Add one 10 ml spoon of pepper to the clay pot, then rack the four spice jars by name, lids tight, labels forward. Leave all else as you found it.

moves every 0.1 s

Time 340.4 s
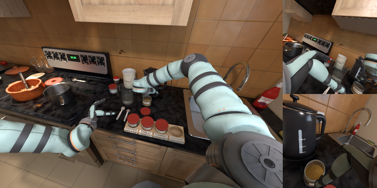C538 R518618396489589543597500526081t513490603i518590604m504589605e551537339 L461593340565533569567519428081t513511603i518413605m503410605e404535264

R501509497508487503500
R499515500508488503500
R498520505506492502500
R495521509503496501500
R494520511
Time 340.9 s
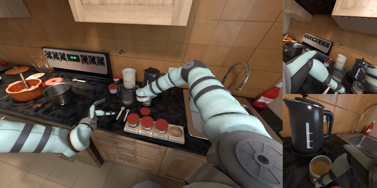C538 R516628399478584550591500540081t513490603i518590604m504589605e553543340 L461593340565533569567519428081t513511603i518413605m503410605e404535265

R494516510
R496511507
R498507504
R499504502
R500502500
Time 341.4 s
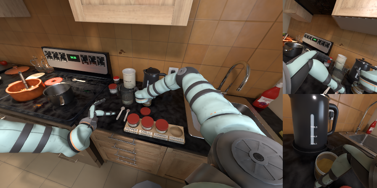C538 R515634403478584549592500540081t513490603i518590604m504589605e549550340 L461593340565533569567519428081t513511603i518413605m503410605e404534265

hold
hold
hold
hold
hold
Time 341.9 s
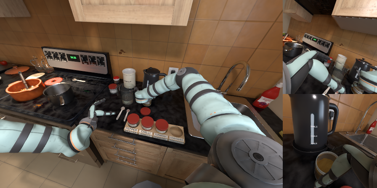C538 R515634403478584550591500540081t513490603i518590604m504589605e549550340 L461593340565533569567519428081t513511603i518413605m503410605e404535264

hold
hold
hold
hold
hold
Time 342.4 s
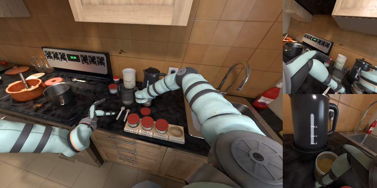C538 R515634403478584550591500540081t513490603i518590604m504589605e549550340 L461593340565533569567519428081t513511603i518413605m503410605e404535265

Rt500510502i500493502m500496500
Ri500492502m500495500
Rt500509501i500493501m500495500
Rt500505500i500496500m500495500
Rt500499500i500497500m500495500
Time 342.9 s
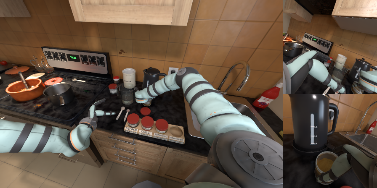C538 R515634403478584550591500540069t513500604i517581606m504583605e549550340 L461593340565533569567519428081t513511603i518413605m503410605e404535265

Ri500502500m500495500
Rm500495500
Rt500499500m500495500
Rt500503500i500499500m500499500
Rt500516501i500491501m500496500
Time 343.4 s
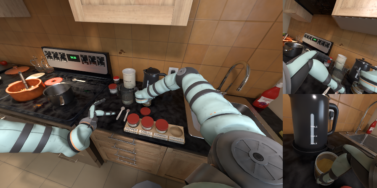C538 R515634403478584550591500540069t513498605i517582606m504578605e549550340 L461593340565533569567519428081t513511603i518413605m503410605e404535265

Rt501528500i500483502m500493500
Rt501530498i500481501m500489499
R500494498m500488499 L500498500
R501486498t501529497i499481500m500487499 L500497503500502500500
R503475497i499482500 L500496505499503500500
